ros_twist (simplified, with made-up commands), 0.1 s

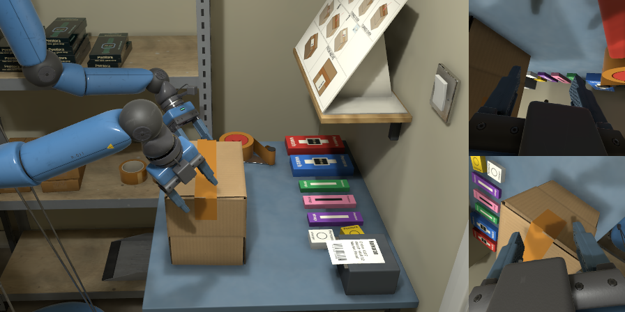R 538 -139 229, 40 25 -88, -73 -50 -47, 70. L 534 275 101, 54 -51 -67, 65 76 -5, 70. Base. Camera 569 -975 834, 5 85 -53, 100 -5 1

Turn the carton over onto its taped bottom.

right_twist: {linear: {x: 0.024, y: -0.070, z: -0.116}, angular: {x: 1.07, y: 0.91, z: -0.42}}
right_gripper: {position: 0.070}
left_twist: {linear: {x: 0.049, y: -0.137, z: 0.031}, angular: {x: -0.19, y: -0.15, z: -1.18}}
left_gripper: {position: 0.070}
cmd_vel: {linear: {x: 0.000, y: 0.000}, angular: {z: 0.00}}
